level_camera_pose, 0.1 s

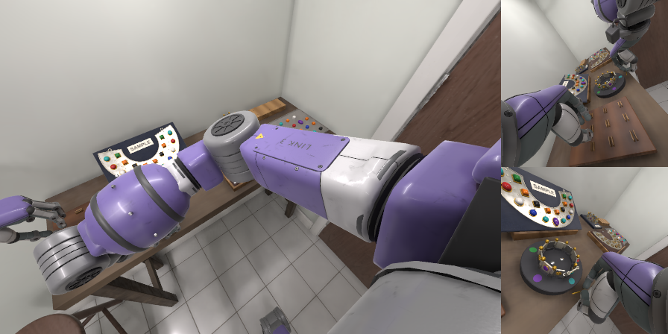R -214 490 171, 0 100 2, 49 -2 87, 0, tips 17 36 106, 19 54 108, 7 43 67, -10 41 59. L -455 434 165, 12 98 16, -60 20 -78, 16, tips 15 -31 124, 24 -61 125, 6 -62 125, -10 -40 66. Base. Head -34 52. Camera 508, 0 79 62, 100 0 0
R447623293500600502549498587000t500500500i500500500m500500500r500500500 L386608291512598516440520422016t500500500i500500500m500500500r500500500 B500500500 E500500

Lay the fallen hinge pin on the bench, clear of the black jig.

R452622298501600501548499588000t500502499i500498499r500500501 Li500499500
